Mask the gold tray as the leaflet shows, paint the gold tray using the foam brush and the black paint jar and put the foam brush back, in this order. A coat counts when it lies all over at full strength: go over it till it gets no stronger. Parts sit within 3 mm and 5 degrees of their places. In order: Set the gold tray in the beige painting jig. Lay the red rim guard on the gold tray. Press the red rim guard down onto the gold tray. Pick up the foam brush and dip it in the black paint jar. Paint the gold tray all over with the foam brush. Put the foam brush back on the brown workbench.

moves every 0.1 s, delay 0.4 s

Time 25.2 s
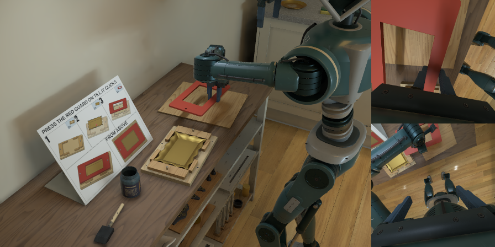C535 R572627586500600500559500581110e619587644 L529721609500600500587499451030e517647538

hold
B500503501
B500507502
B499514505
B499521507
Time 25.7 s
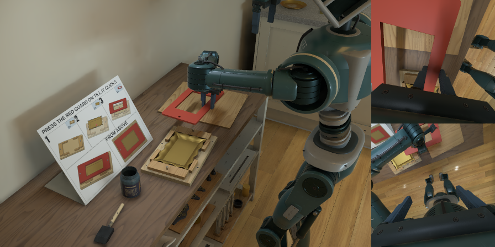C535 R566627575500600500557500582110e612587634 L522721596500600500588500453030e513647525

B498526509
B498530510
B498533511
B498535512
B498536512
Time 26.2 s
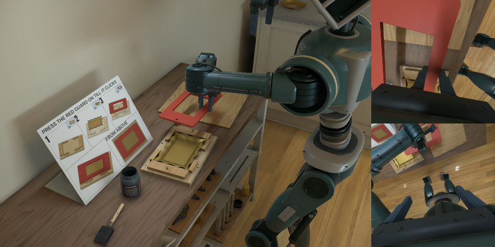C535 R563627570500600500556500583110e608587629 L519721591500600499589499454030e510647519

B497536512
B497536512
B498533512
B499530510
B499526509
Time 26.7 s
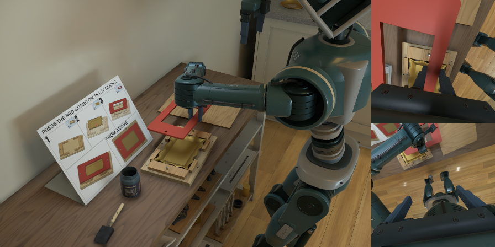C535 R553627552500600500552500585110e595587613 L508721571500600500591499458030e502647499

B498521507
B499515506
B499510503
hold
hold
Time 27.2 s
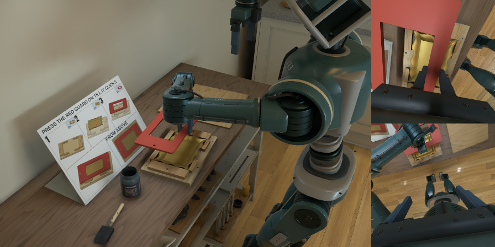C535 R544627535500600500549500587110e584587597 L498721551500600500592499461030e495647479

hold
hold
hold
hold
hold
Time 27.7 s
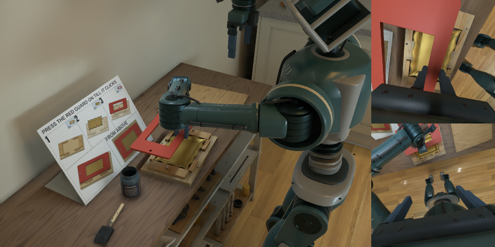C535 R542627530500600500548500588110e581587592 L496721546500600500593499462030e494647474

L501500499
L502505494
L503510489
L505516483
L505519479
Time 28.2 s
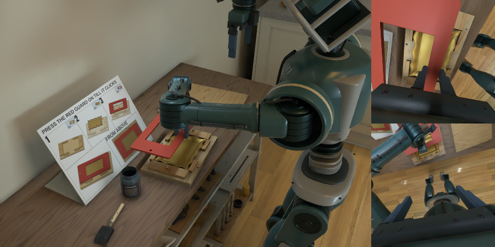C535 R542627530500600500548500588110e581587593 L496721546500600500593499462030e494647474

L505517482
L504511488
L502505494
hold
hold
